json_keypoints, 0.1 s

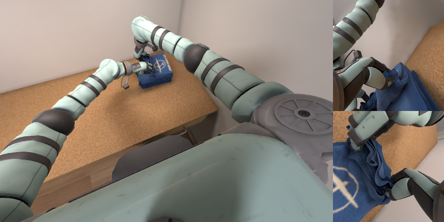R 666 -135 914, 37 -46 -80, 4 87 -49, 1, tips 14 36 103, 18 50 105, 4 50 105. L 548 -126 915, 20 -52 -83, 4 85 -53, 2, tips 14 -37 102, 18 -52 106, 5 -51 106. Base. Camera 95 -25 1393, 37 -19 -91, -38 -92 3
{"right": {"points": [621.9, -78.8, 1010.9, 665.8, -143.7, 919.3, 666.6, -125.5, 909.2], "thumb": [14.4, 36.4, 102.9], "index": [18.0, 50.1, 105.2], "middle": [3.7, 49.6, 105.0]}, "left": {"points": [523.3, -63.4, 1014.6, 548.1, -116.9, 909.5, 547.3, -135.6, 921.1], "thumb": [13.6, -36.8, 102.2], "index": [17.8, -51.5, 106.2], "middle": [4.5, -51.3, 105.6]}, "base": [0.0, 0.0, 0.000]}

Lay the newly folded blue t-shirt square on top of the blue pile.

{"right": {"points": [622.5, -77.2, 1005.8, 666.5, -141.7, 914.1, 667.3, -124.2, 904.4], "thumb": [18.3, 68.1, 82.4], "index": [16.1, 25.3, 92.2], "middle": [4.1, 36.5, 98.2]}, "left": {"points": [523.4, -62.2, 1009.8, 548.1, -116.5, 905.2, 547.3, -133.5, 915.7], "thumb": [17.6, -65.9, 83.2], "index": [16.3, -23.0, 91.3], "middle": [4.3, -37.1, 98.4]}, "base": [0.0, -0.1, 0.000]}
